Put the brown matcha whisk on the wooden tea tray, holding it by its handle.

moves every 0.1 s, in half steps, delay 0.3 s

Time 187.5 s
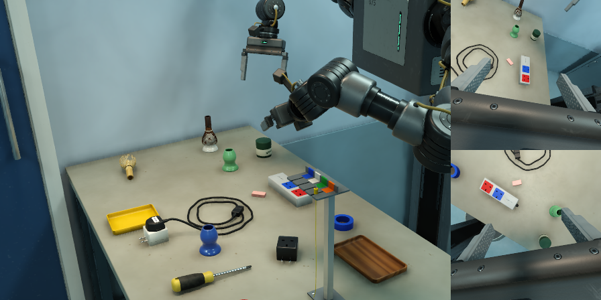C523 R518624662483594472406494534110e528515726 L528622574482550585593480531110e593604487

hold
R500494500 L500494500
R500480500e500482500 L500482500e500482500
R500464500e500464500 L500462500e500464500
R500448500e503450501 L501448502e500450500
R503446501e506448501 L503446501e499450498
R500448500e504450502 L502448499e499452498
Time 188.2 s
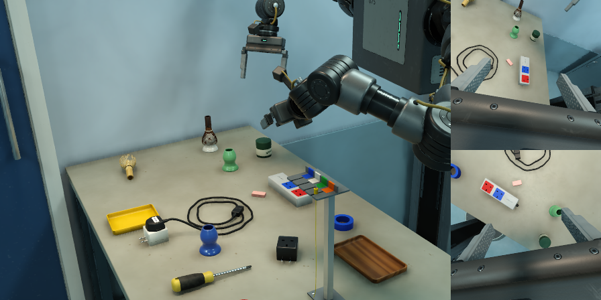C523 R518620662483594472406494534110e528511727 L528618574482550585593480531110e593600487

R500454500e500454500 L500452500e500454500
R500460500e496458498 L500460500e501456502
R500474500e490470495 L500474500e503466501
hold
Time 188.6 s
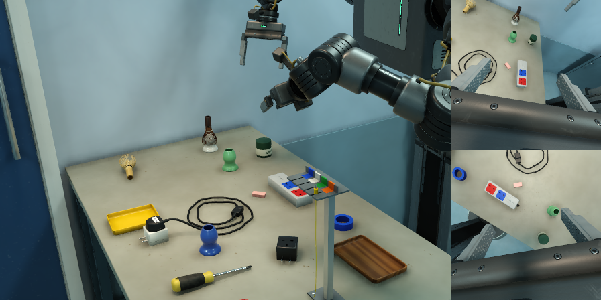C523 R518610662483594472406494534110e529501727 L528608574482550585593480532110e593590487

hold
hold
hold
hold
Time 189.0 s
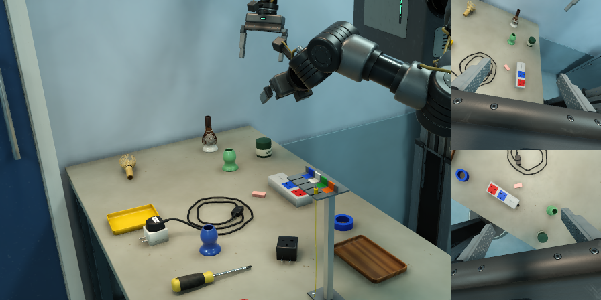C523 R518607662483594472406494534110e527498726 L528605574482550585593480531110e593586487

R496506505500504500500
R490514511501510502500e488520508 L500500500
R479528523502520503500e477540517
R471538533503528505500e469558522
R465548541503534505500e467570526
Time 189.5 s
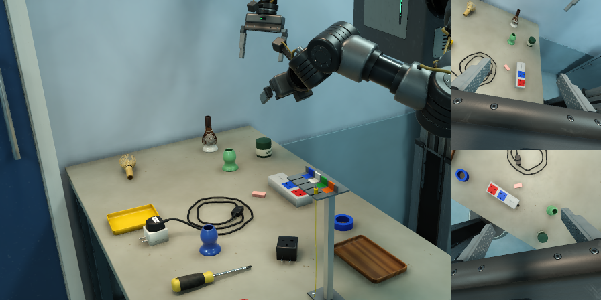C523 R518607662483594472407494536110e527499727 L528604574482550585593480531110e593586487

R464550544503536508500e469574526
R468552546503538508500e473578524
R471550547501538509497e477582524
R471550547501538509500e481580526
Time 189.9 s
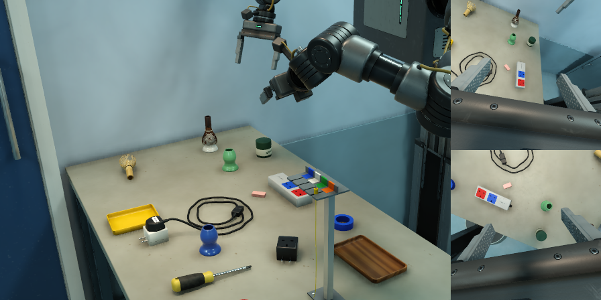C523 R512615669475594478416490553110e521512732 L528605574482550585593480532110e593586487

R470550550500538512489e486580530
R471548552499538513500e491580527
R474548552499538513493e496578527
R476546551498536511500e501576528
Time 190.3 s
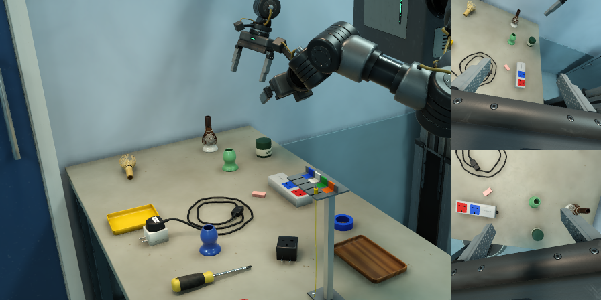C523 R506626679465593487433486573100e517528738 L528605574482550585593480532110e593586487

R477546550497536514493e504572526
R478546552495536515500e508558523
R478546552495536515492
R477546553494534516500e515552528
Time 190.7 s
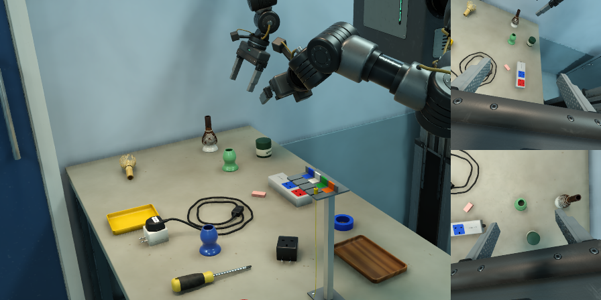C523 R501635689456590496455482588086e517543744 L528605574482550585593480531110e593586487

R477544550494534516493e518558529
R479544553492534517500e523552533
R478542552492534517492e523544525
R476544548490534518500e525542529
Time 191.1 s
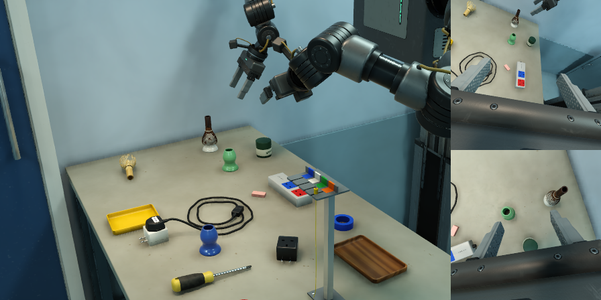C523 R497644699447585505480482596071e520554749 L528605574482550585593480532110e593586487

R474544545490532518500e527538528
R470546543490532521500e531542530
R468544539490530521500e535546532
R467540533488528519500e528538522
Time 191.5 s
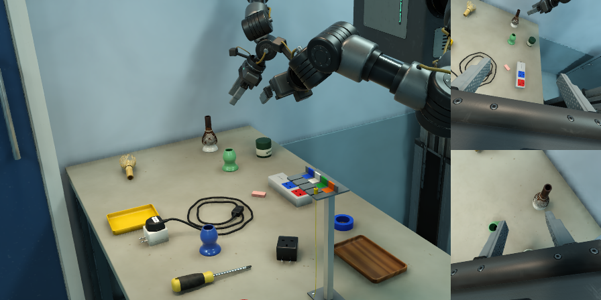C523 R492653710439578513505487599062e525562754 L528604574482550585593480531110e593586487

R465536527490526518497
R472524515492518514500
R480516506495510510497
R490506499
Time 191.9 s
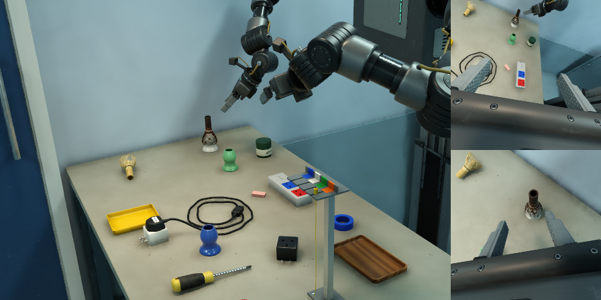C523 R486662718433571522527495596062e530570757 L528605575482550585593480532110e593586487

R497502499
R500500500498500501500
hold
hold
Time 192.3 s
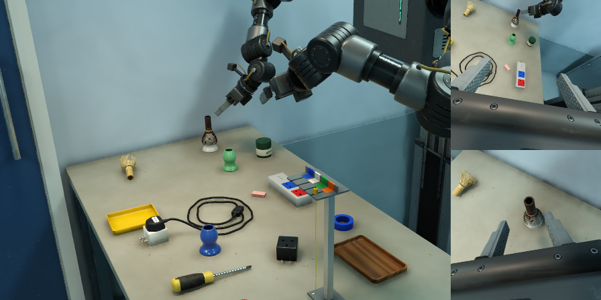C523 R482665720431567525534499594059e529571756 L528605574482550585593480531110e593586487

hold
hold
hold
R495506503e505506504
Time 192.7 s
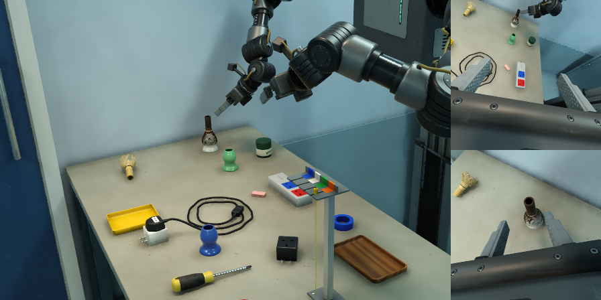C523 R482665720430567525534500594059e529571756 L528605575482550585593480531110e593586487

R486516511500500500495e507510503
R471530521e507518500
R458542527500500500491e506524498
R452544526e499524491
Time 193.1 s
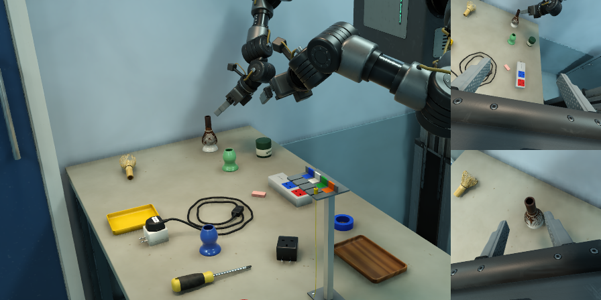C523 R482666720430567525534500594059e529572757 L528605574482550585593480531110e593586487

R456542521500500500495e498526489
R462536515
R470530512500500500497
R475522509
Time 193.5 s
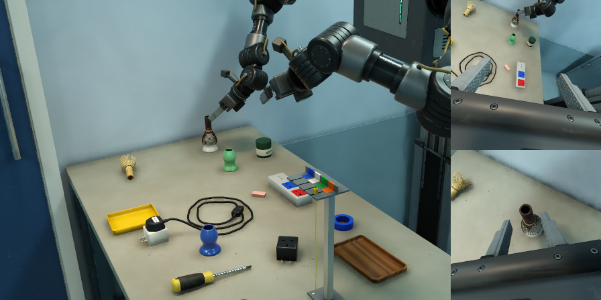C523 R474674725431567525534500594043e530577755 L528605575482550585593480532110e593586487

R481520507
hold
R496504500
hold
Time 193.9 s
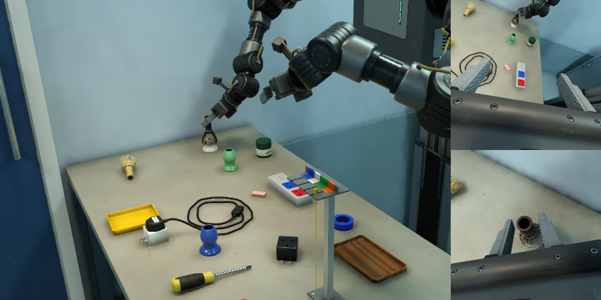C523 R468680728431567525534500594040e528580753 L528605574482550585593480531110e593586487

R499500498500500500478
R500498500
hold
hold
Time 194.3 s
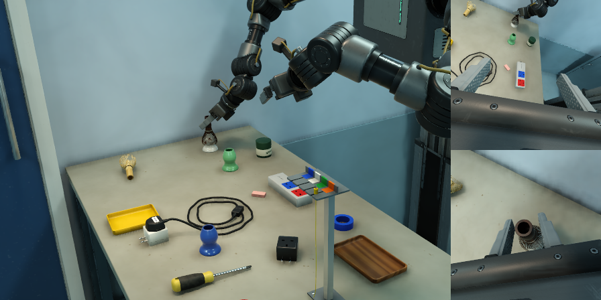C523 R467681728431567525534500594040e528580752 L528605574482550585593480531110e593586487

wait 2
R500498500500500500496
hold
R500494500
R502492499
R502492499
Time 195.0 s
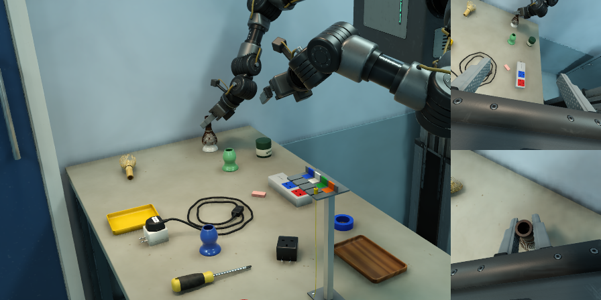C523 R467681728431567525534500594021e528580752 L528605574482550585593480531110e593586487

R500494500
R500494500
hold
hold
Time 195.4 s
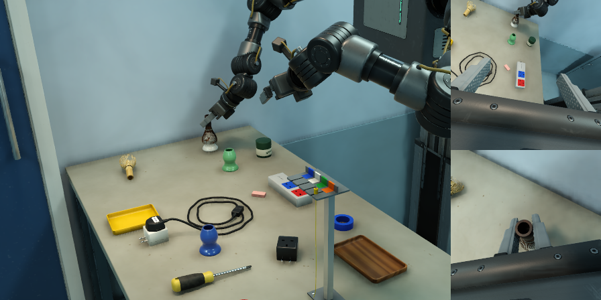C523 R467679728431567525534500594021e528579753 L528605574482550585593480531110e593586487

hold
R502500499500492500500
R501500497500486500500
R500500500500494500500e511506510
R501500502500510500500
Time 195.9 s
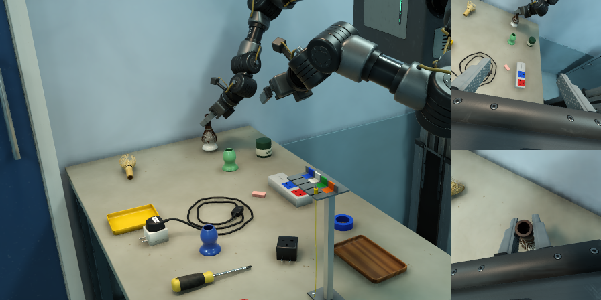C523 R467679728431567525534500594021e528579753 L528605574482550585593480531110e593586487

R502500503500518500500
R501498502500518500500
R500498500500506500500
R499498498500492500500
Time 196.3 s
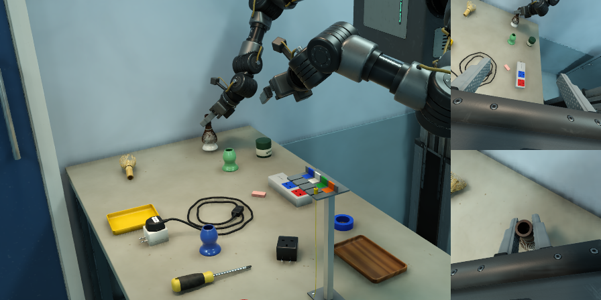C523 R467679728431567525534500594021e530581754 L528605575482550585593480531110e593586487

hold
hold
hold
hold
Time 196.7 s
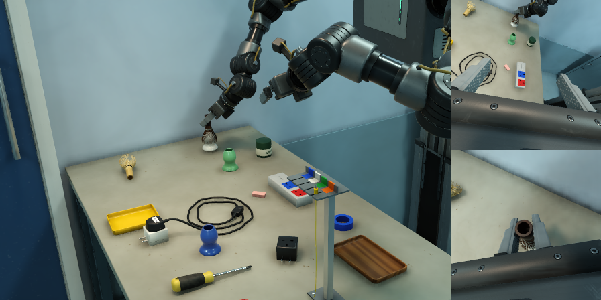C523 R467679728431568526535500594021e530580754 L528605574482550585593480531110e593586487

R500496496500488500500
R500494496500482500500
R502494499500494500500
R502498503498512501500
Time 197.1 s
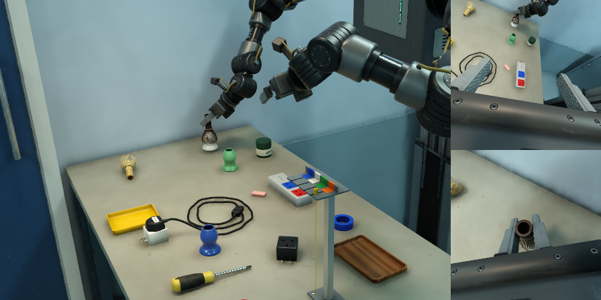C523 R467679728431568525534500594021e530580754 L528605574482550585593480531110e593586487

R500498504500524500500
R500498504500524500500
R500496500500506500500
R501496497500490500500
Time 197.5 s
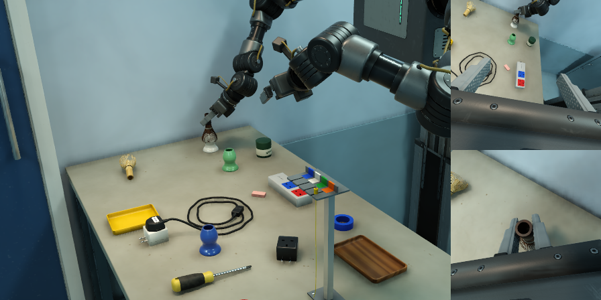C523 R467678728430567524533501594021e530580754 L528604575482550585593480531110e593586487

R502498499501486502500
R500498500
R500500500500498500500
hold
